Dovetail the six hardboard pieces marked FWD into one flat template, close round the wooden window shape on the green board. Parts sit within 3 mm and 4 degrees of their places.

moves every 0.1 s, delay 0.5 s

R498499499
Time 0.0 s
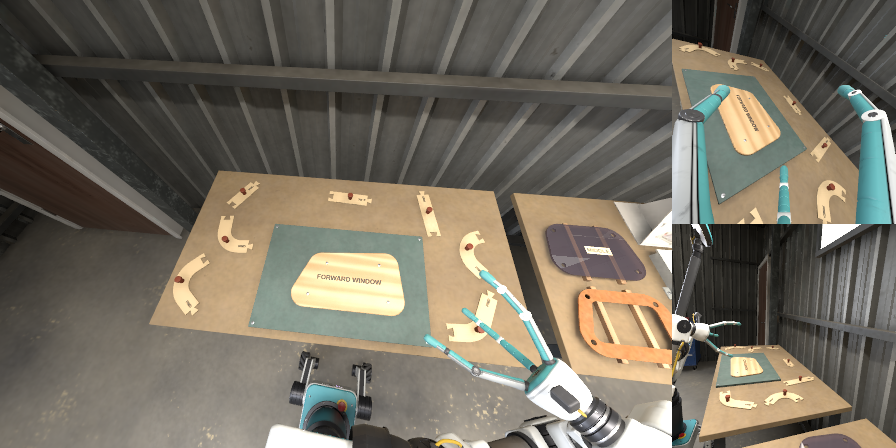C561 R565631269444532576581502558175t500404700i583548700m417548700e630691198

hold
R498498500
R498499501499500500500
R497499503498500500500e500500506
R495499505497500499500e501498509
R494499507497501499500e501496511
R493500508496501499500e501494511
R492501509495501499500e502493512
R492501511494501499500e502490514
R491501513493502499500e503488515
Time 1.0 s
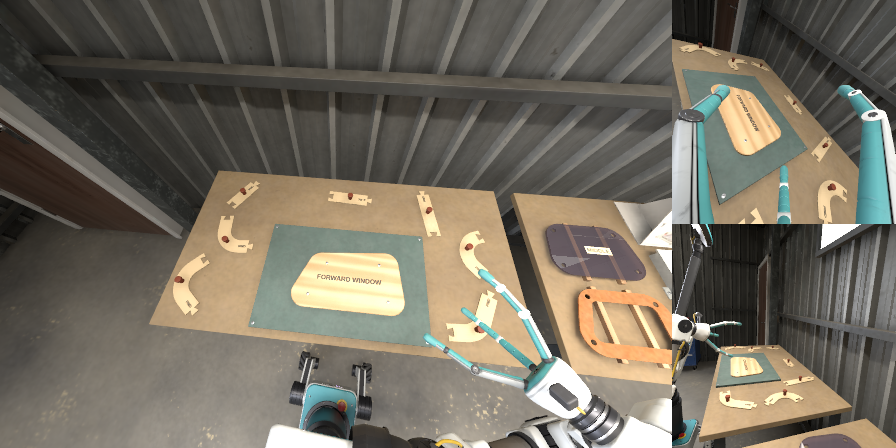C561 R565631270444533576581503558175t500404700i583548700m417548700e630690198

R491501514493503498500e503486515
R492503515492504498500e503484515
R493503515492505497500e503482515
R494503516491507497500e504480513
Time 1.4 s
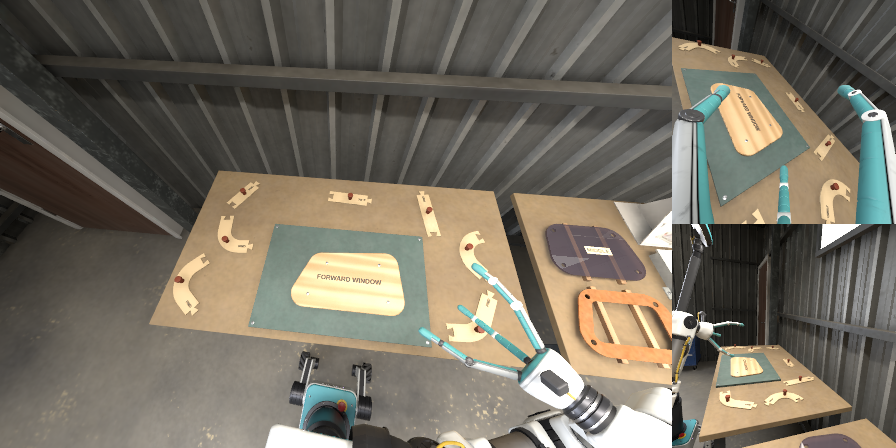C561 R563632273445538575582505557175t500404700i583548700m417548700e631687202

R495504516491508497500e503479512
R497504516490510497500e503477512
R499505516490511497500e502477511
R503505517490512496500e503475508
